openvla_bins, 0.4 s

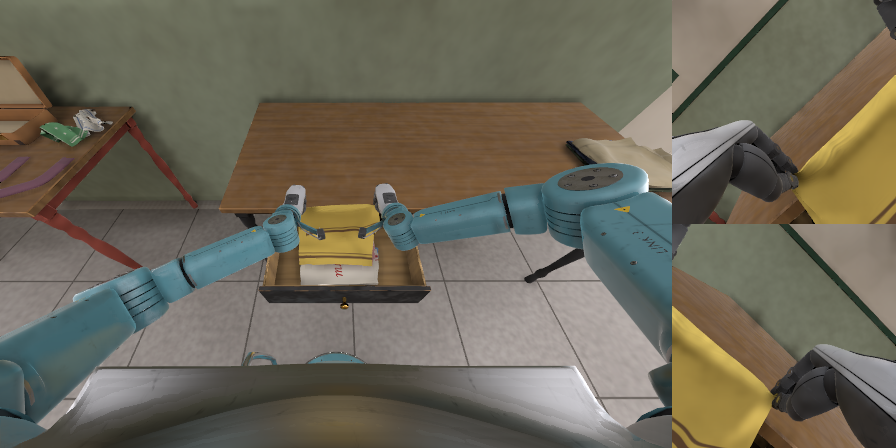R 132 -65 704, 0 13 99, -1 -99 13, 0, tips 14 42 123, 22 49 125, 5 42 122. L -107 -61 702, -1 12 99, 1 99 -12, 0, tips 15 -37 124, 21 -48 125, 5 -45 123. Base. Head 0 55. Camera 1400, 0 -57 -82

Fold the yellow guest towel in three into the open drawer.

127 142 138 133 128 128 0 128 128 128 128 128 128 128 128 128 128 142 137 131 128 128 0 128 128 128 128 128 128 128 128 128 128 128 128 128 128
